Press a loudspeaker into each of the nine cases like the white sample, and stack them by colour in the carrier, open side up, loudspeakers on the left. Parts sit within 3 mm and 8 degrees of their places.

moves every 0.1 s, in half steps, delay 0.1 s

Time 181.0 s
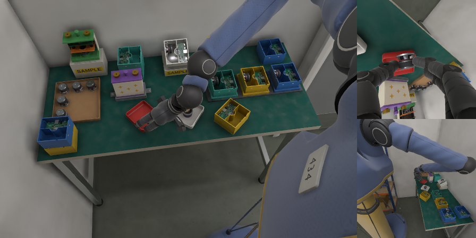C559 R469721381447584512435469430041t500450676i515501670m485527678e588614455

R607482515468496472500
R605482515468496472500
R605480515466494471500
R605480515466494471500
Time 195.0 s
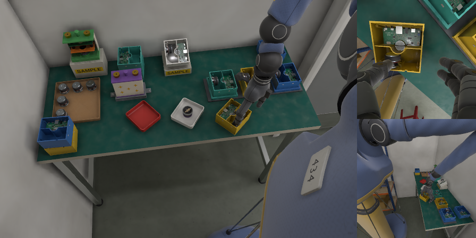C559 R561729400495600495565507575100t500436677i515559678m485559678e610556457

R479462495t500509501
R453462489
R436472485t500497499
R442486486t500494498
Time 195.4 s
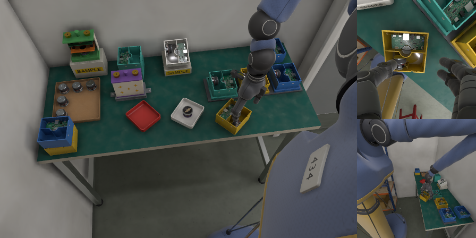C559 R555723399499600499566502575092t500445679i515559678m485559678e610558457

R459494490
R481498493
hold
hold
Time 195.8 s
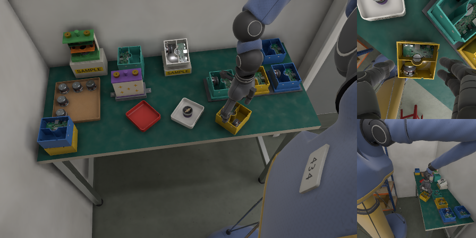C559 R548722397500600500566500575097t500440677i515559678m485559678e608566458

hold
R500508498t500496500i500504500m500504500
R500522498t500493500i500508500m500507500
R502536499i500507500
